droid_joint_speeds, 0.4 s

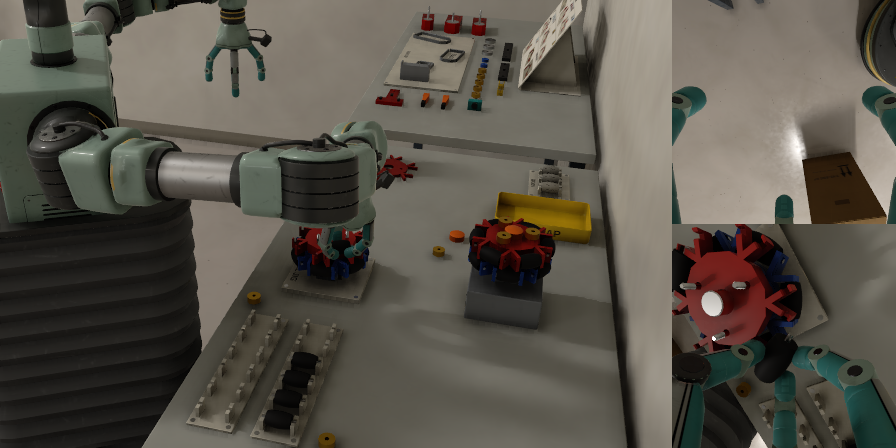R joints 101 41 -110 112 -98 69 -42, 460 -121 940, 0 32 -95, -3 -95 -32, 21, tips 0 -26 148, 13 8 148, -13 8 148. L joints 111 82 -105 82 -128 118 -140, 397 609 999, 0 0 -100, -16 -99 0, 133, tips 0 75 147, 64 -37 147, -65 -37 146. Torso joints 364. Base. Camera 118 -1229 1651, 25 83 -50, 96 -27 2

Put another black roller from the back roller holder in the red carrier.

[-0.02, -0.03, 0.00, 0.00, -0.02, -0.04, 0.03, 0.95, 0.000, 0.000, 0.000, 0.000, 0.000, 0.000, 0.000, 0.000, 0.000, 0.00, 0.00, 0.00, 0.00, 0.00, 0.00, 0.00, 0.06, 0.000, 0.000, 0.000, 0.000, 0.000, 0.000, 0.000, 0.000, 0.000, 0.000, 0.000, 0.000, 0.000]
